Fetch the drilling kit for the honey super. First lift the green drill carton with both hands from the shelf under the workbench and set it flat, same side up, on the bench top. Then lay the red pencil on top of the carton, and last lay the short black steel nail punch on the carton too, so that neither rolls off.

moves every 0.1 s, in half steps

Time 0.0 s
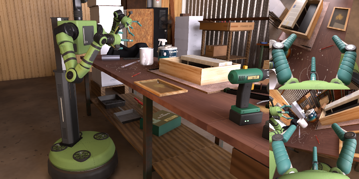C516 R487530637563511577578496437102e409579595 L506516731565557449455475414102e448540797

R500500500500500500493
R500502500 L496508497500502502500
R500506498498498502487 L491520495497506504500
R499514496495498505500 L482542487495516509500
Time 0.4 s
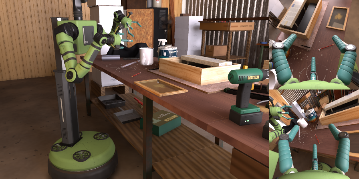C516 R487530637562512577578496438089e409579594 L505518730563557448453474415102e448541796

R499520494493496509493 L470564481490524515500
R499526494490496513500 L461582474489530521500
R499530492490496515491 L456594471486534524500
R498532490490496515500 L452600468488536525500
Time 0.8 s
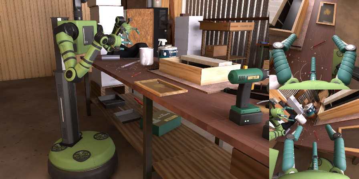C516 R487535636559520578580499440072e409577592 L498532726546559434443462427102e442553792

R496534489490494515491 L449602466488536525500
R494534487489494517500 L445604461492536525500
R490536484489494519491 L442606459494536525500
R487536482489496519500 L440608454496536524500
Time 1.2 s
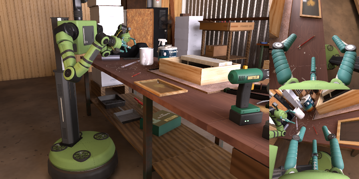C516 R486541634554531578582503442054e409575588 L489550719521560423435450443102e433564786

R485536481489496519491 L438608454499534522500
R481534479491498519500 L437608450501534518500
R477534478491498521490 L435604448502532516500
R473534476493498521500 L436602444502530512500
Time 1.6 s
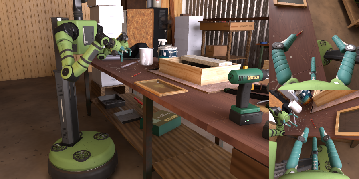C516 R483547630549541577582510443035e406573584 L478569711499561421431443456102e425570781

R470534473493500521490 L436598442502526510500
R466532471494500523500e476494484 L435596437503524507500
R462530468494502523500 L433592433503522505500
R457528465496502524500 L434588429502520500500
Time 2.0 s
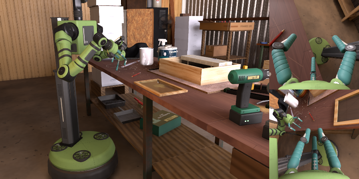C516 R478551626544549575580517442025e402572581 L468584701486562423428440465102e419573777

R453528465496504524496 L432584425501518496500
R447526462498506524500 L433578421499514492500
R444526459498508526500 L432574417498510488500
R440524456500508526500 L432568413498508484500
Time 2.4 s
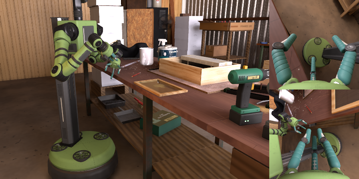C516 R468557618538557573574529439021e394570577 L455599686481562424422443473102e412577770

R436522456502510527500 L433564411497504481500
R432520455502510527500 L437556409495502477500
R430518455502512527500e424474480 L439550410496498475500
R439514460503510523500e430470479 L447540421495498477500
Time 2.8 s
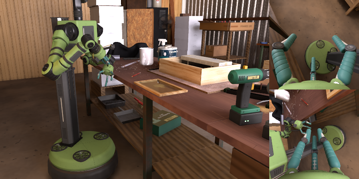C516 R456560611534561571564541435021e382567575 L444609670488563423415453475102e400578762

R454510469503508519500e446474486 L461528439497496481500
R472506482 L477516462498498488500
hold
R496502497500500502500
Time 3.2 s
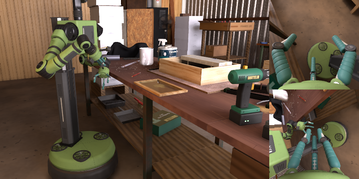C516 R451561607532562571559546434021e375564573 L440612664493562422412459475102e393578756

R500500500 L500502500
hold
hold
hold
R500506500e500506500 L500506500e494506497
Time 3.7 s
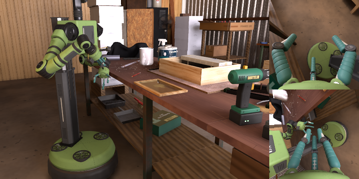C516 R451561607532562571559546434021e375564573 L440612664493562422412459475102e393578756

R500516500e500516500 L500516500e494516497
R500530500e500530500 L500528500e496530497
R500542500e500542500 L500542500e498542500
R500554500e498550502 L500552500e498548500
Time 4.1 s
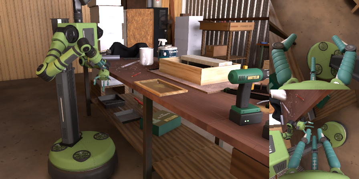C516 R451567607532563571559546434021e375568573 L440618664493562422412459475102e392582756

R500560500e495554503 L500560500e500550502
R500560500e495554503 L500560500e500550502
R500556500e498554502 L500558500e500550502
R500554500e500552502 L500554500e500550500
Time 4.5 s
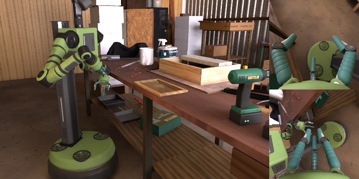C516 R451577607532562571559546434021e374577574 L440628664493562422412459475102e392590756

R500550500e500550500 L500550500e500550500
R500548500e502550498 L500546500e500550500
R500548500e502550498 L500548500e500550500
R500548500e502550498 L500548500e500550500
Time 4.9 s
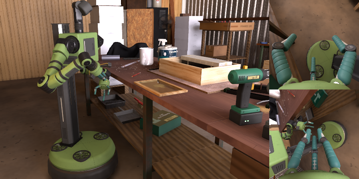C516 R451585607532562571559546434021e374586574 L440637664493562422412459475102e392599756

R500550500e500550500 L500552500e500550500
R500550500e500550498 L500550500e500550500
R500550500e500550500 L500550500e500550500
R500548500e500550498 L500548500e500550500
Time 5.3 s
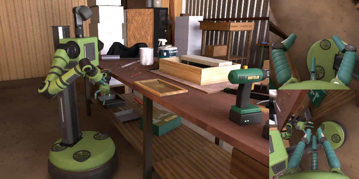C516 R451594607532562571559546434021e374595574 L440645664493562422412459475102e392608756

R500552500e500550500 L500550500e500550500
R500550500e500550500 L500550500e500550500
R500550500e500550500 L500550500e500550500
R500548500e500550498 L500548500e498550500
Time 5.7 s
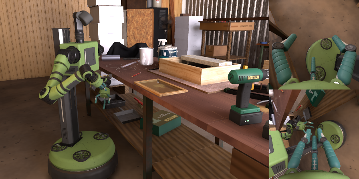C516 R451603607532562571559546434021e374603574 L440654664493562422412459475102e393616756

R500550500e500550498 L500550500e500550500
R500550500e500550498 L500550500e498550500
R500546500e502550498 L500546500e500550500
R500538500e505546495 L500538500e498550500
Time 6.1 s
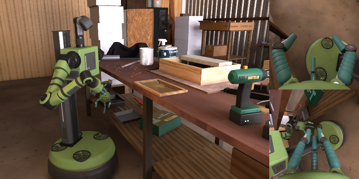C516 R451611607532562571559546434021e374612574 L440662664493562422412459475102e392625756

R500526500e505534495 L500526500e498538500
hold
R500504500
hold
hold
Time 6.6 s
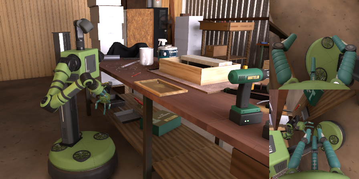C516 R451613607532563571559546434021e375616573 L440665664493562422412459475102e392630756

hold
R500502500
R500508500e500506500 L500506500e500506502
R500518500e500516500 L500516500e500516502
R500530500e500530500 L500530500e500530502
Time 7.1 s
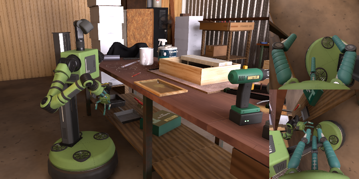C516 R451615607532563571559546434021e375617573 L440666664493562422412459475102e392631756

R500542500e500542500 L500542500e500542500
R500554500e498552502 L500554500e500548500
R500564500e495556505 L500564500e500552502
R500560500e497556504 L500562500e500552502
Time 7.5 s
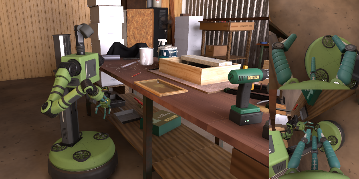C516 R451625607532562571559546434021e375625573 L440676664493562422412459475102e392639756

R500558500e497556504 L500560500e500552502
R500552500e500552500 L500552500e500552500
R500552500e500552500 L500552500e500552500
R500552500e500552500 L500552500e500552500
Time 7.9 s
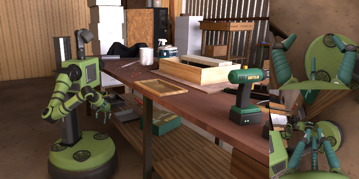C516 R451634607532562571559546434021e374635574 L440685664493562422412459475102e392648756

R500550500e500550498 L500550500e498552500
R500552500e500552500 L500552500e498552500
R500552500e500552500 L500552500e500552500
R500550500e500552500 L500552500e500552502
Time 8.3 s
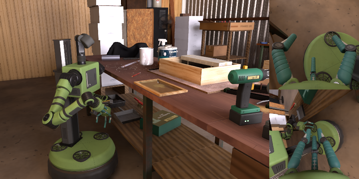C516 R451643607532562571559546434021e374644574 L440694664493562422412459475102e392657756

R500550500e500552500 L500550500e500552502
R500550500e500552500 L500550500e500552500
R500552500e500550500 L500550500e498552500
R500552500e500552500 L500552500e500550500
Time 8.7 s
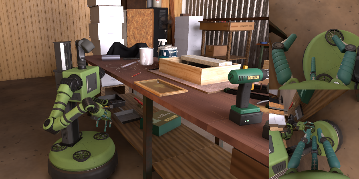C516 R451652607532562571559546434021e374652574 L440703664493562422412459475102e392665756

R500550500e500550500 L500550500e500550500
R500550500e500550500 L500550500e500550502
R500550500e500550500 L500550500e500550500
R500550500e500550498 L500550500e500550500
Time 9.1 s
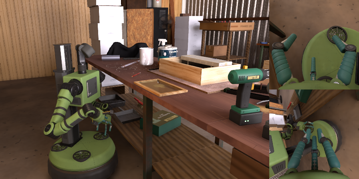C516 R451660607532562571559546434021e374661574 L440711664493562422412459475102e393674756

R500544500e503548496 L500544500e498550500
R500534500e505540493 L500534500e498546500
Re505526495 L500520500e498530500
R500508500
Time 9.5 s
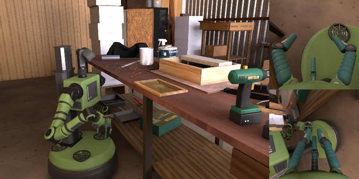C516 R451666607532562571559546434021e375668573 L440717664493562422412459475102e392682756

hold
hold
L515500506500498498500
L534500513501498496500
L565498526503494490500
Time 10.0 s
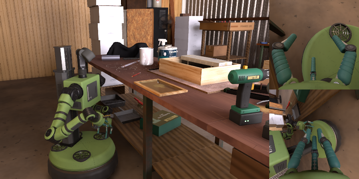C516 R451666607532563571559546434021e375669573 L442717664494562422412460474102e393683756

L590498536506494487500
L609496545506492485500
L618496550509492483500
L623496553509490483500
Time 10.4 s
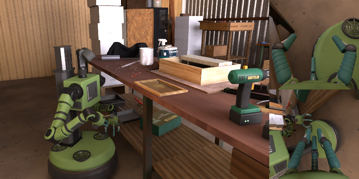C516 R451666607532563571559546434021e375669573 L459716671503565424410468469102e403685759

L623496555509490483500e567512512
L623494557509490483500e565510510
L621496559509490483500
L621494559509490483500
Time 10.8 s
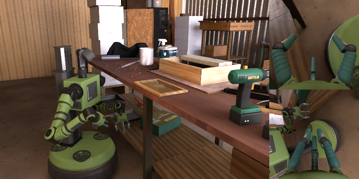C516 R451666607532562571559546434021e375669573 L480715681514568428409479463102e415687761

L620496561509490483500
L620494563509490483500
L620494563511488483500
L618494564511488483500
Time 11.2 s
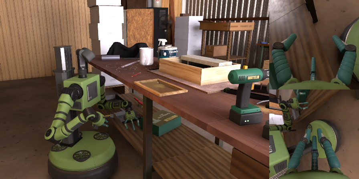C516 R451666607532562571559546434021e375669573 L501714691524570433410490457102e427687764

L617496566511488483500e560492505
L615496570511488483500e558490503
L615494570511488483500e558488503
L614494572512488486500e560486503
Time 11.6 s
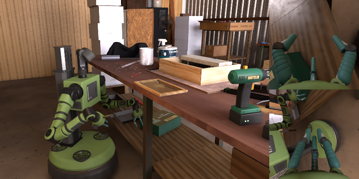C516 R451666607532563571559546434021e375669573 L521714703535571439413501451102e437685765

L614494574512488486500
L612496576512488486500
L610496575513488484500
L610496577515488484500
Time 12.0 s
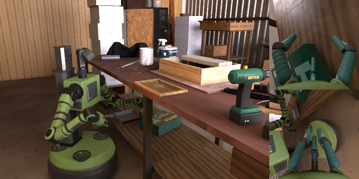C516 R451666607532563571559546434021e375669573 L538713714544572446416510446102e448681765

L609496579515488484500
L607494581515486484500e560476489
L605496581515486484500e559476485
L603496582517486484500e561472483
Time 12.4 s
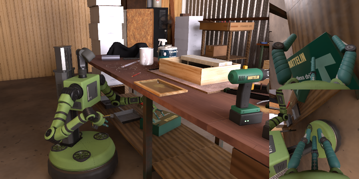C516 R451666607532563571559546434021e375669573 L559712729555571456423524441102e459677764

L597502579516486486500e561470483
L581512567514488488500
L559524549511490492500
L536534530
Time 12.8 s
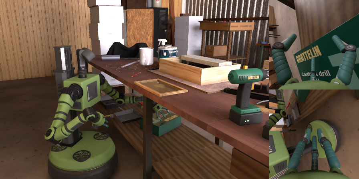C516 R451666607532563571559546434021e375669573 L574713741563570466429534438102e468672761

L516538513
L506532503
L500522500
hold
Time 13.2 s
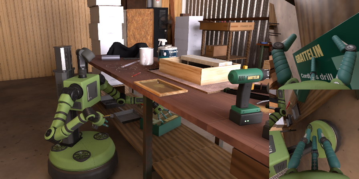C516 R451666607532562571559546434021e375669573 L576717743564569468430536438102e470672759

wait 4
L498516498
L498520498
L498524498
L495528495
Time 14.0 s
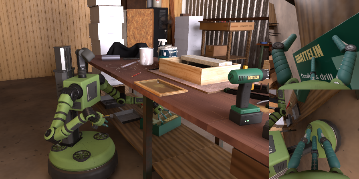C516 R451666607532562571559546434021e375669573 L576718743564569468430536438102e470671759

L486528486500502500500
L472528471500504500500
L453528452500508502500
L433528433499510504500
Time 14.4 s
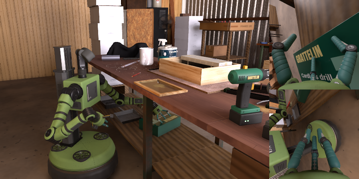C516 R451666607532562571559546434021e375669573 L573718739565568467430538440102e467674760

L421530423497512506500
L416530416497512506500
L414530414495514507500
L414530414495514507500
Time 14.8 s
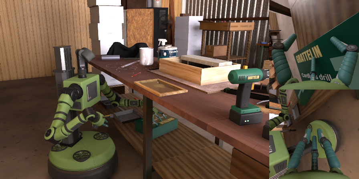C516 R451666607532562571559546434021e375669573 L561718727564568464426540445102e457679762

L414528416495514507500
L412528416495514509500
L410528414495516509500
L410528414495516509500
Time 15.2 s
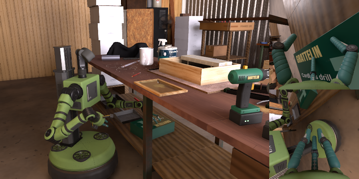C516 R451666607532562571559546434021e375669573 L548718714561568459422540451102e449683762

L410528415495516509500
L412528416495516509500
L410528415495516509500
L410526415495516509500
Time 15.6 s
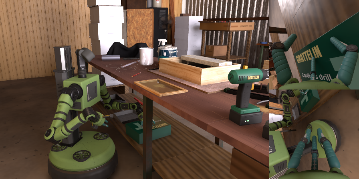C516 R451666607532562571559546434021e375669573 L535718701557568455419540457102e442686761

L410526415495516509500
L409526417495516509500
L411526418495514509500
L413526422497514510500
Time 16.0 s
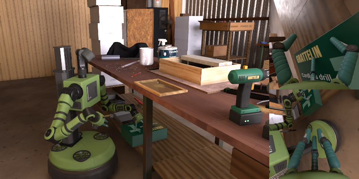C516 R451666607532562571559546434021e375669573 L522718688554568451416540464102e436688758

L423524432497512510500
L437524446495510509500
L455524463495508509500
L471524477
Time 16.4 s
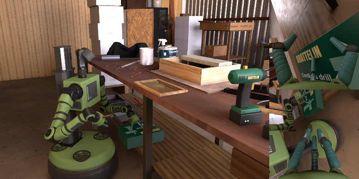C516 R451666607532562571559546434021e375669573 L514718681551569448414540468102e432690755

L480524487
hold
hold
L487516494
L487504494497500510494
